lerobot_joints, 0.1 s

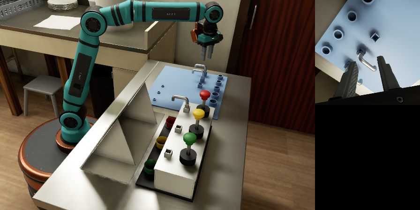R joints 14 14 75 -1 91 -125, 774 -187 175, 0 -2 -100, -93 -35 0, 34. Base. Camera 192 -1305 748, 23 78 -58, 96 -26 3
{"j1.pos": 14.4, "j2.pos": 13.7, "j3.pos": 75.2, "j4.pos": -1.0, "j5.pos": 90.5, "j6.pos": -125.2, "grip.pos": 31, "forward.pos": 0.0, "left.pos": 0.0, "turn_left.pos": 0.0}

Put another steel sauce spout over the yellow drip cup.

{"j1.pos": 12.4, "j2.pos": 14.1, "j3.pos": 79.2, "j4.pos": 0.0, "j5.pos": 86.4, "j6.pos": -149.9, "grip.pos": 31, "forward.pos": 0.0, "left.pos": 0.0, "turn_left.pos": 0.0}
